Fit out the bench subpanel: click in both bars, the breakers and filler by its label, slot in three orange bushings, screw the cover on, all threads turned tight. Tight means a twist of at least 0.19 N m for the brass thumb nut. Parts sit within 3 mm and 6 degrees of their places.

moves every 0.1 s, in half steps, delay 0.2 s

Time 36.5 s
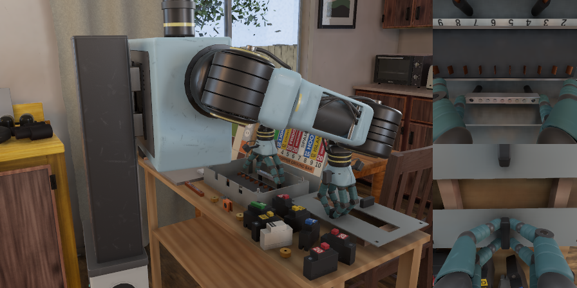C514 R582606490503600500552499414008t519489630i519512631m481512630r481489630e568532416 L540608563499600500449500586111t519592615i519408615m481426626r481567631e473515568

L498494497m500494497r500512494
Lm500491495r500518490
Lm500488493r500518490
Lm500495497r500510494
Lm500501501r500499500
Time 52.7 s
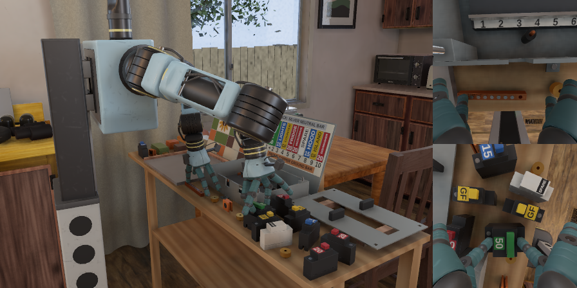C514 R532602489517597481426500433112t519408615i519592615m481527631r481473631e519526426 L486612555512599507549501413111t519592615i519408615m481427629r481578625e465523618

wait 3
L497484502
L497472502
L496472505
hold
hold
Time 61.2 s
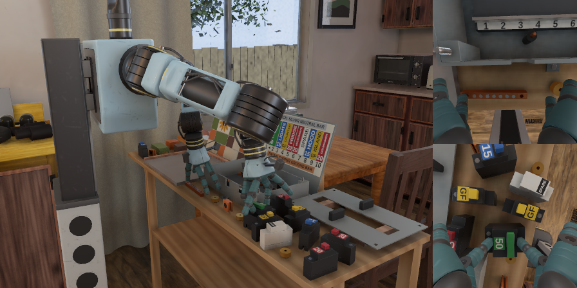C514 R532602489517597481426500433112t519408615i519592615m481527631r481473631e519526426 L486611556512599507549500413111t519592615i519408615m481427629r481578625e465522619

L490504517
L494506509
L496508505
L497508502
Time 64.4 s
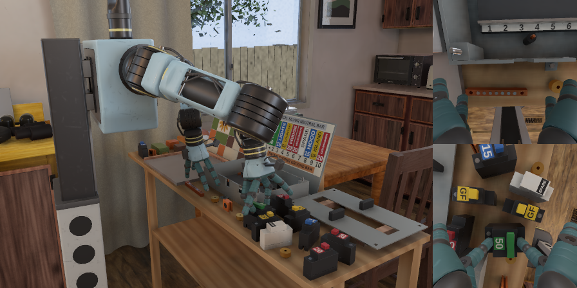C514 R532602489517597481426500433112t519408615i519592615m481527631r481473631e519526426 L485608557512599507549500413111t519588619i519411618m481429629r481575627e464521620

Lt500466510i500519509m500520506r500480506
Lt500464507i500519508m500519503r500480504
L498500501t500467503i500520507m500516502r500480503
Lt500477498i500520505m500512500r500482501
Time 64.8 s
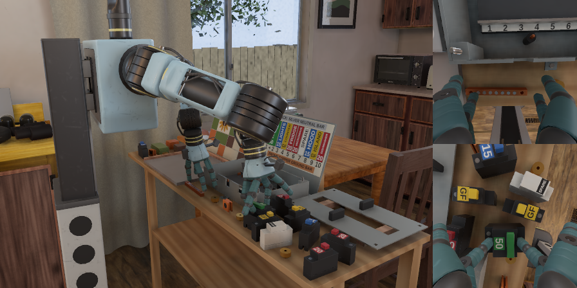C514 R532602489517597481426500433112t519408615i519592615m481527631r481473631e519526426 L485608557512599507549500413111t519561632i519428629m481447636r481557634e464521620

Lt500483496i500520504m500510500r500485500
Lt500489496i500517502m500508499r500489499
Li500513500m500508498r500491498
Li500509499m500506498r500492498
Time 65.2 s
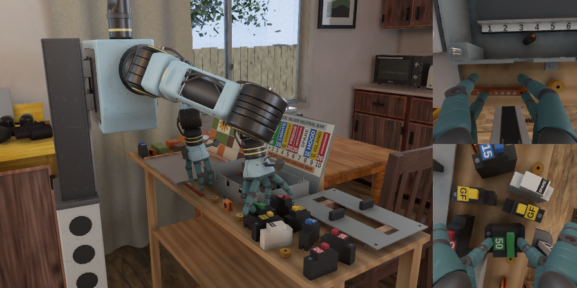C514 R532602489517597481426500433112t519408615i519592615m481527631r481473631e519526426 L485608557512599507549500413058t519526634i519451636m481462637r481537636e464521620

Li500508499m500506498r500493498
Li500508499m500507498r500493498
L497496500i500508498m500507497r500494497
L497480500i500507498m500507497r500495497
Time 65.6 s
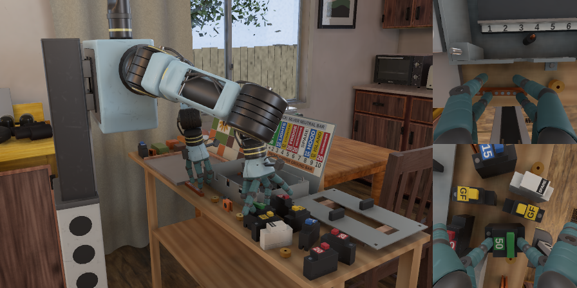C514 R532602489517597481426500433112t519408615i519592615m481527631r481473631e519526426 L485608557512599507549500413038t519520631i519466636m481471635r481526634e464521620

L498458501i500506498m500506497
L498436501i500506497r500498499
L498422501i500506497e495450513
L496414501500504500500i500506497
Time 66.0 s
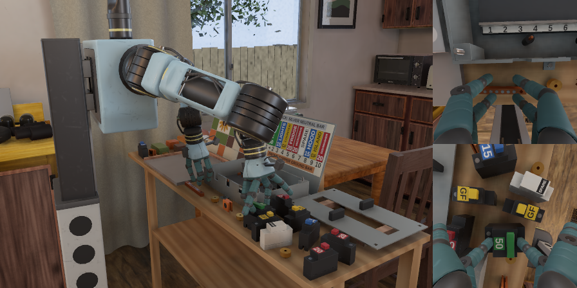C514 R532602489517597481426500433112t519408615i519592615m481527631r481473631e519526426 L485604557512599507549500413029t519520631i519474634m481479632r481520631e463518621

L497410500500512500500
L496410501500540503500i500502499
L497410502497572507500
L488414504498600511500
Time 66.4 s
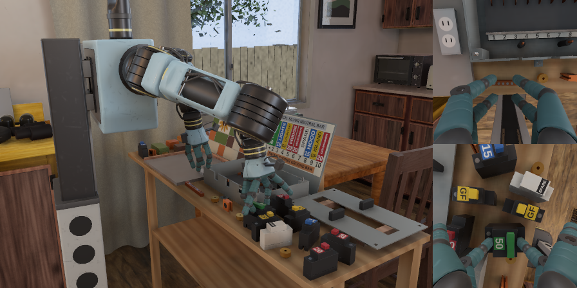C514 R532602489517597481426500433112t519408615i519592615m481527631r481473631e519526426 L485592557512599507547500412024t519520631i519480631m481480631r481520631e463512623

L482426506499616513500
L475472506501626512500
L473522507503630510500
L475562506505630511500e508518497
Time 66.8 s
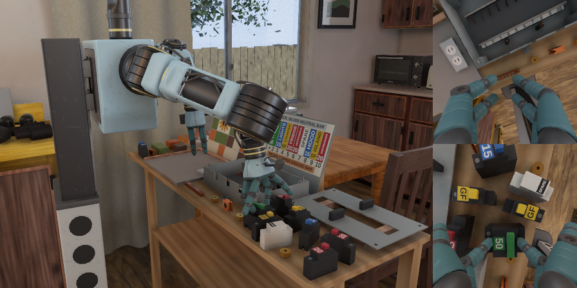C514 R532602489517597481426500433112t519408615i519592615m481527631r481473631e519526426 L484579557509600501503500400023t519520631i519480631m481480631r481520631e458503627

L481580504507626510500e522522486
L485586503506606508500
L490588503503582505500
L494590502502552503500
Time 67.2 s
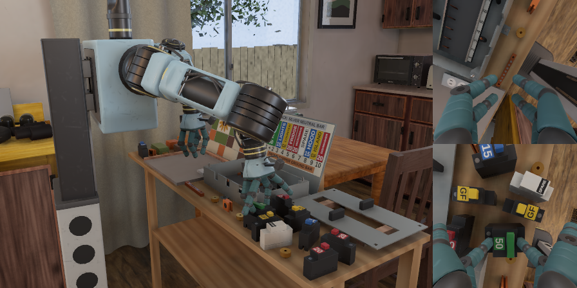C514 R532602489517597481426500433112t519408615i519592615m481527631r481473631e519526426 L480587558502600499431501428023t519520631i519480631m481480631r481520631e459505626

L494590502
L497590502
L497586500
L498574501
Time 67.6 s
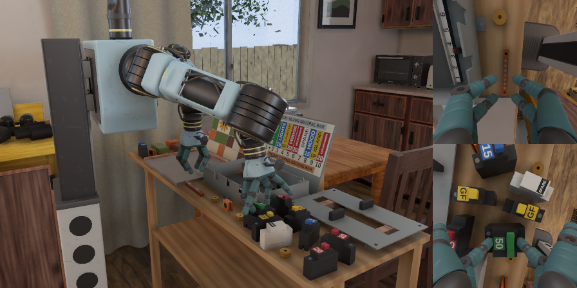C514 R532602489517597481426500433112t519408615i519592615m481527631r481473631e519526426 L479599558499600500414499450023t519520631i519480631m481480631r481520631e461510624

L497558500
L498536501
hold
hold
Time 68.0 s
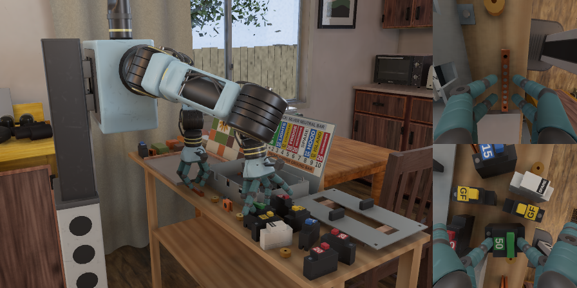C514 R532602489517597481426500433112t519408615i519592615m481527631r481473631e519526426 L479612558499600500413499451023t519520631i519480631m481480631r481520631e463518622

hold
hold
Lt500492500i500507500m500508500r500493500
Lt500491500i500509500m500509500r500491500
hold
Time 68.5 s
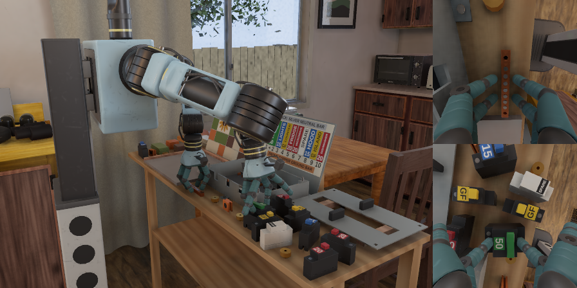C514 R532602489517597481426500433112t519408615i519592615m481527631r481473631e519526426 L479614558500600500413500451023t519520631i519480631m481480631r481520631e463519621

Lt500496499
Lt500495499i500505500m500505500r500495500
L497500500t500493498i500507499m500507499r500493499
Lt500492498i500510498m500509498r500491498
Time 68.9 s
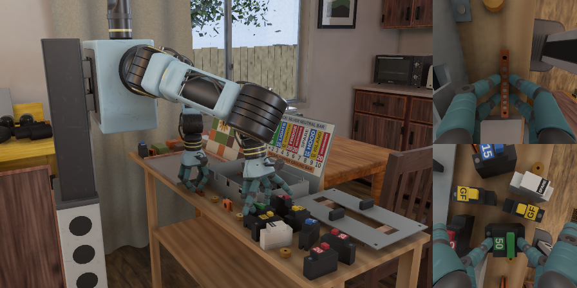C514 R532602489517597481426500433112t519408615i519592615m481527631r481473631e519526426 L479614558500600500413500451010t519513632i519486632m481487632r481513632e463519621

Lt500491497i500512496m500510497r500489496
Lt500491496i500514494m500512495r500488495
Lt500490495
hold
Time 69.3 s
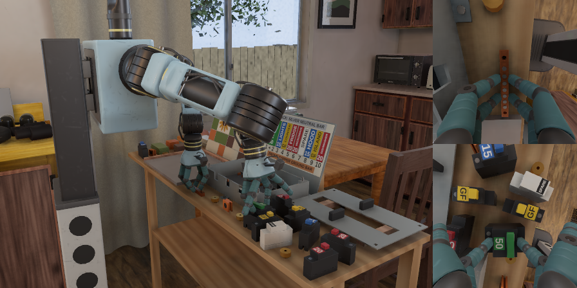C514 R532602489517597481426500433112t519408615i519592615m481527631r481473631e519526426 L479614558500600500413500451008t519511632i519487633m481487632r481512632e463519621

hold
hold
L498496501
L500492497
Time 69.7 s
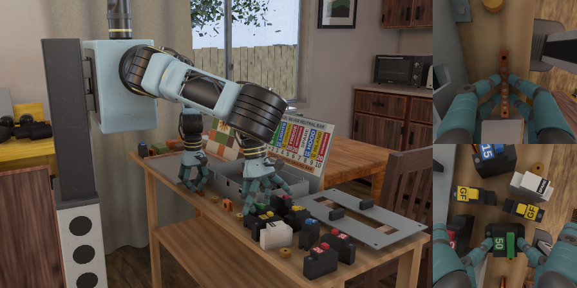C514 R532602489517597481426500433112t519408615i519592615m481527631r481473631e519526426 L479614558500600500413500451008t519511631i519487632m481487632r481512632e463519621

L505492489
L510494480
L513498473
L511500475
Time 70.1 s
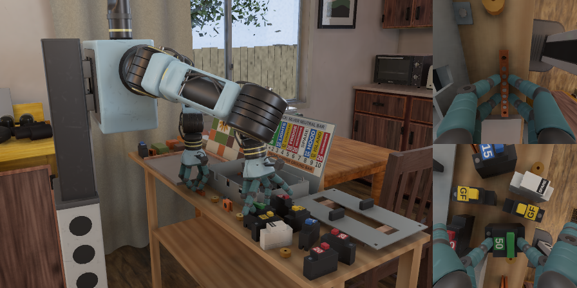C514 R532602489517597481426500433112t519408615i519592615m481527631r481473631e519526426 L480613557500600500413500451008t519511631i519487632m481487632r481512632e464519621

L509504481
L504504492
L500504497
hold
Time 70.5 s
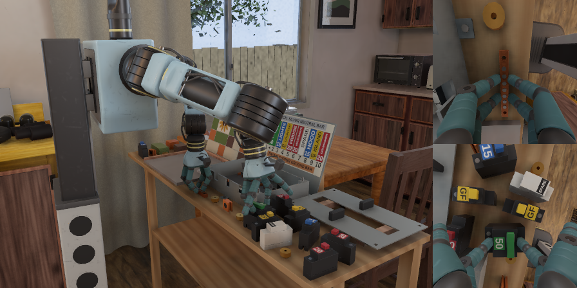C514 R532602489517597481426500433112t519408615i519592615m481527631r481473631e519526426 L482614553499600500413500451008t519511631i519487632m481487632r481512632e467520618

hold
hold
Lt500513500i500490500m500490500r500510500
Lt500516498i500491499
Lm500491499r500509499
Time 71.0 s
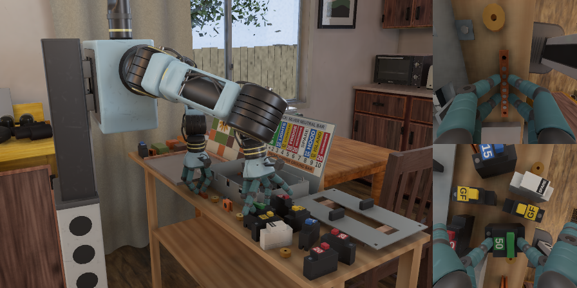C514 R532602489517597481426500433112t519408615i519592615m481527631r481473631e519526426 L482614553500600500413500451008t519511631i519487632m481487632r481512632e467521617

Lt500507499i500495499r500506499
Lt500497501i500499500m500500499r500501499
Lt500494502i500502500m500502500r500499500
Lr500498500
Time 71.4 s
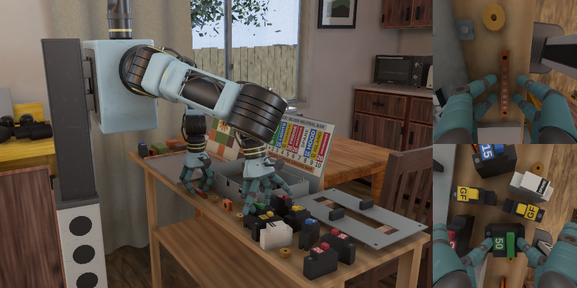C514 R532602489517597481426500433112t519408615i519592615m481527631r481473631e519526426 L482614553500600500413500451031t519526629i519478631m481478632r481521631e467521617

hold
hold
Lt500499500
hold
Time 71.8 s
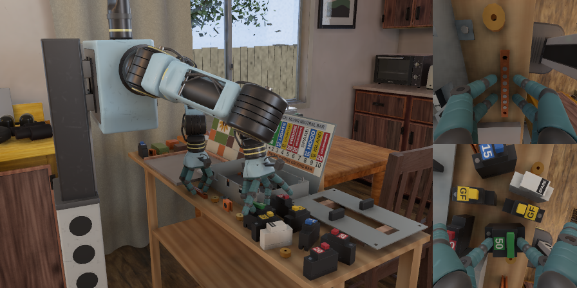C514 R532602489517597481426500433112t519408615i519592615m481527631r481473631e519526426 L482614553500600500413500451023t519520631i519480631m481480631r481520631e467521617

hold
L498480501
L498460501499494498500
L498448501498460497500
L498450501495422496500e477490526
L500456503493390493500e473498527
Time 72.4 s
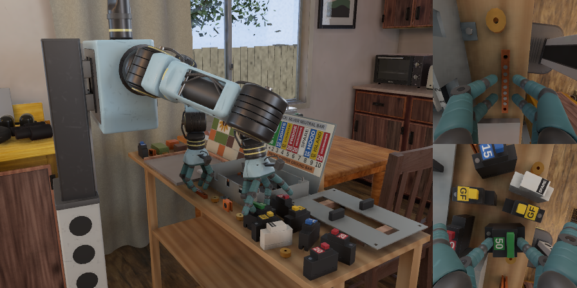C514 R532602489517597481426500433112t519408615i519592615m481527631r481473631e519526426 L482610553500600500416500446023t519520631i519480631m481480631r481520631e466518619

L502462506493372490500e472510523
L506472508495364489500
L510484507496360488500
L513502508501360487500
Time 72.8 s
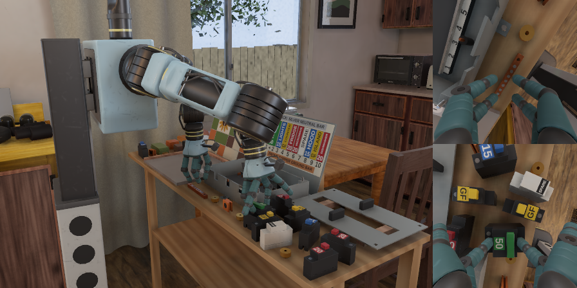C514 R532602489517597481426500433112t519408615i519592615m481527631r481473631e519526426 L483604554505600498456500410023t519520631i519480631m481480631r481520631e462518622

L513518508501366487500
L510530507503396490500
L506534505503432493500
L505526504502464496500
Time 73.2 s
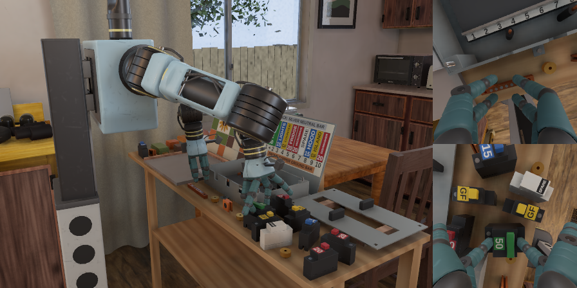C514 R532602489517597481426500433112t519408615i519592615m481527631r481473631e519526426 L485605555511599505536500407023t519520631i519480631m481480631r481520631e460527623

L501514502
hold
hold
hold
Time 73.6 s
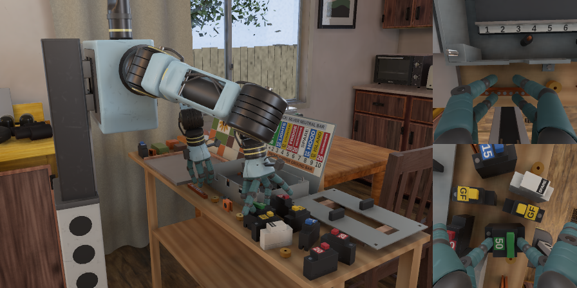C514 R532602489517597481426500433112t519408615i519592615m481527631r481473631e519526426 L486608556512599507550501413023t519520631i519480631m481480631r481520631e460530621

Lt500510500i500490500m500490500r500510500
Lt500527500i500482502m500483502r500518502
Lt500533501i500481502m500481502r500519502
Lt500530498i500480500m500480500r500519500
Lt500529495i500480499m500480499r500520499
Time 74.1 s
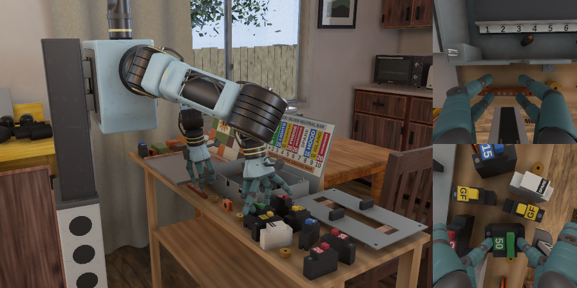C514 R532602489517597481426500433112t519408615i519592615m481527631r481473631e519526426 L486608556512599507550501413058t519542632i519467633m481467633r481533633e460530621

Lt500529491i500480498m500480498r500519498
Lt500523491i500480496m500485498r500514498
Lt500519490i500481494m500488498r500511498
Lt500515490i500481493m500490498r500509499
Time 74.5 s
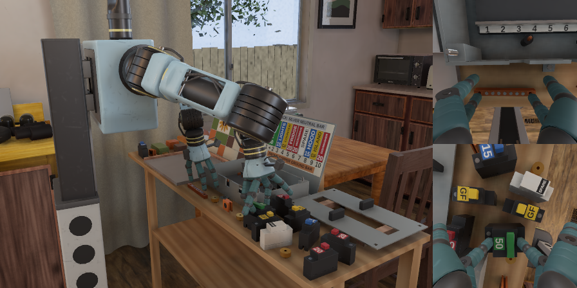C514 R532602489517597481426500433112t519408615i519592615m481527631r481473631e519526426 L486608556512599507550501413111t519577625i519445632m481446632r481554632e460530621

Lt500511493i500485494m500492499
Li500489496m500493499r500506499
Li500492497m500493499r500506499
Li500494498m500493498r500507499
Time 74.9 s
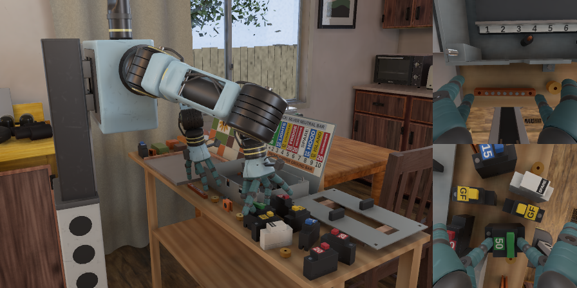C514 R532602489517597481426500433112t519408615i519592615m481527631r481473631e519526426 L486608556512599507550501413111t519591616i519428625m481437630r481562630e460530621

Li500494498m500493498r500506499
L497502500i500494497m500493497r500506498
L496510501499500498500i500494497m500495498r500507498
L496520501i500493496
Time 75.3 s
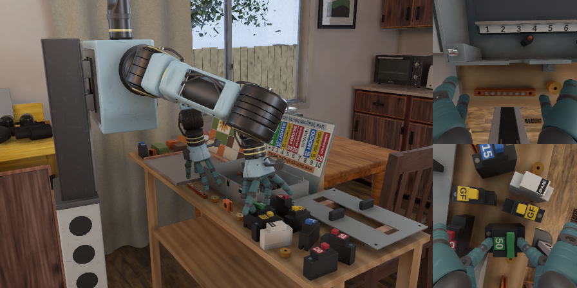C514 R532602489517597481426500433112t519408615i519592615m481527631r481473631e519526426 L486608556512599507550501413111t519592615i519419622m481428628r481570629e460530621

L496528501
L497530500i500494496r500501499
L497526500i500495496
L498518501i500496497
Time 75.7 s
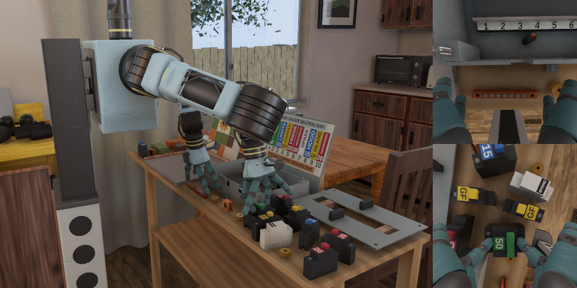C514 R532602489517597481426500433112t519408615i519592615m481527631r481473631e519526426 L486612556512599507550500413111t519592615i519412618m481425627r481576627e459532621

L498510501
hold
hold
hold
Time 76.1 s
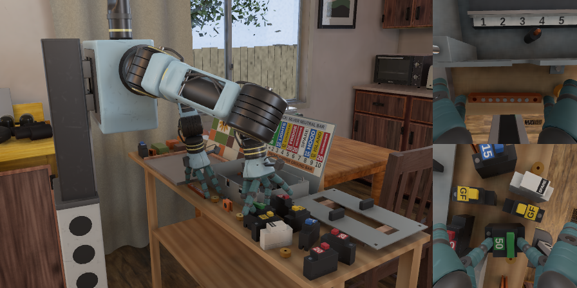C514 R532602489517597481426500433112t519408615i519592615m481527631r481473631e519526426 L486614556512599507550500413111t519592615i519408615m481425627r481575627e459533621

Lm500505503r500495502
Lm500508503r500493503
Lm500514506r500486506
Lm500520507r500498501
Lm500520507r500493502
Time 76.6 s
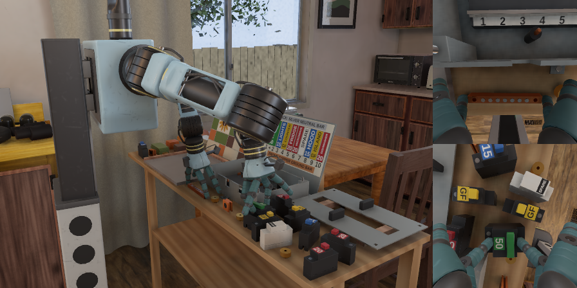C514 R532602489517597481426500433112t519408615i519592615m481527631r481473631e519526426 L486614556512599507550500413111t519592615i519408615m481429629r481572628e459533621

Lr500492502
Lm500516505r500488504
hold
hold
L502482499
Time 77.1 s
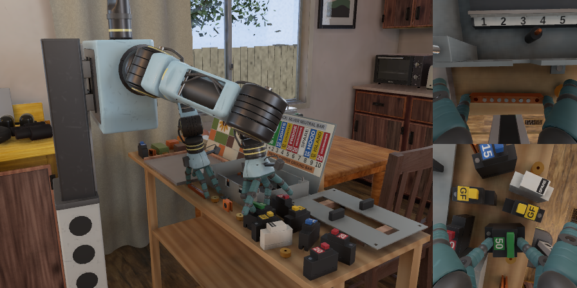C514 R532602489517597481426500433112t519408615i519592615m481527631r481473631e519526426 L486614556512599507550500413111t519592615i519408615m481432630r481573627e459533620

L503460498
L518426497e510460507
L534398493e518446504
L559386490500498500500e528440495
L582386483
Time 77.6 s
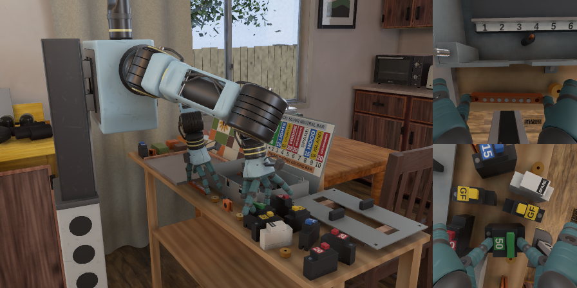C514 R532602489517597481426500433112t519408615i519592615m481527631r481473631e519526426 L488607555512599507550500413111t519592615i519408615m481433631r481573627e461528621

L602396481500496500500
L614412477
L617456478
L608504479500498500500
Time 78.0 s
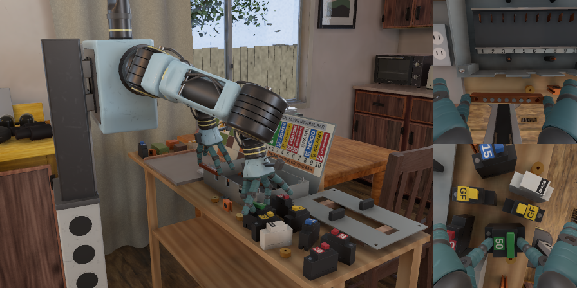C514 R532602489517597481426500433112t519408615i519592615m481527631r481473631e519526426 L499592554512599507551500414111t519592615i519408615m481433631r481574627e465521619

L578556486
L544588493
L516586498
L503566500
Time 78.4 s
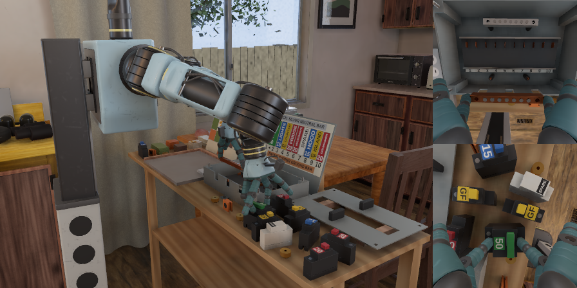C514 R532602489517597481426500433112t519408615i519592615m481527631r481473631e519526426 L516589550511599508552501415111t519592615i519408615m481433631r481574627e472520611

L497540502
hold
hold
hold
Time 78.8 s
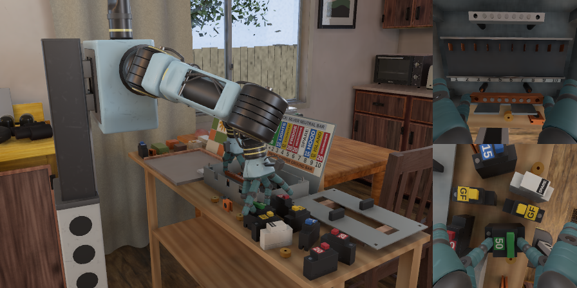C514 R532602489517597481426500433112t519408615i519592615m481527631r481473631e519526426 L519601550511599508552501415111t519592615i519408615m481433631r481574627e473526608

hold
hold
L497502502499498498500
L497506502
L497510502
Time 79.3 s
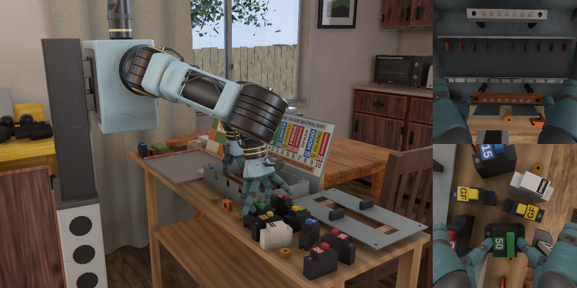C514 R532602489517597481426500433112t519408615i519592615m481527631r481473631e519526426 L519602550512599508552500415111t519592615i519408615m481433631r481574627e472526608

L497512502500498500500
L497514502
L497516502
L498518501
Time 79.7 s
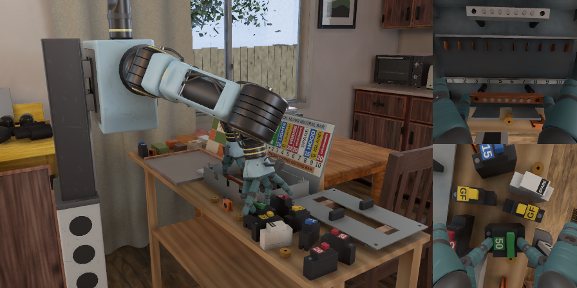C514 R532602489517597481426500433112t519408615i519592615m481527631r481473631e519526426 L519603550512599508553500415111t519592615i519408615m481433631r481574627e472527608

L498520501
L497520500
L497518500
L497518502
